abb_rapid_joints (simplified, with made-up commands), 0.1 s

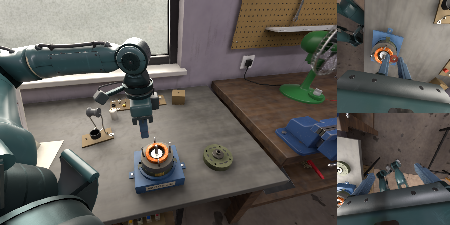R joints 109 65 -84 122 -71 105 -98, 351 -261 233, 1 0 -100, -37 -93 0, 110. L joints 117 74 -104 132 103 -94 13, 322 280 171, 0 0 -100, 70 72 0, 23. Torso joints 385. Base. Camera 101 48 476, 66 44 -61, 55 -83 0
T_ROB_R: MoveAbsJ [108.6,65.2,-84.1,122.5,-71.0,104.5,-97.9], v10, fine, tool0;
T_ROB_R: g_MoveTo 110.0;
T_ROB_L: MoveAbsJ [117.1,73.8,-104.1,131.9,103.3,-94.1,13.4], v10, fine, tool0;
T_ROB_L: g_MoveTo 22.7;
Set_torso [384.6];
Set_base [0.0,0.0,0.0];

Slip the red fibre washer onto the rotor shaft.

T_ROB_L: MoveAbsJ [116.2,66.8,-102.3,132.9,105.6,-91.7,20.9], v300, fine, tool0;
T_ROB_L: g_MoveTo 18.8;
Set_base [0.1,-0.1,0.0];
